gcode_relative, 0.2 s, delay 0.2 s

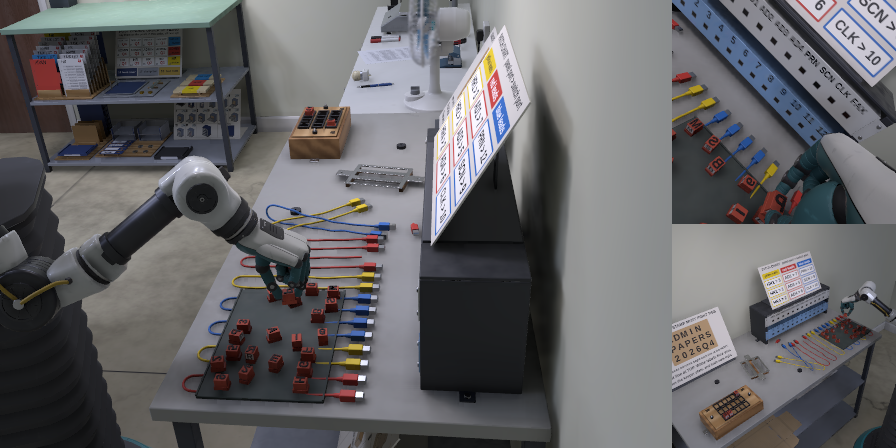R 540 -343 965, 1 1 -100, 99 -16 1, 7, tips 15 31 124, 16 61 125, 6 44 64, -10 41 57, -21 41 52. Base. Camera 424 -1240 1570, 19 86 -48, 97 -25 -7

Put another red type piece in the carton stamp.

G91 G1 X18.8 Y25.8 Z0.0 A-0.1 B0.0 C-14.6 S0.0
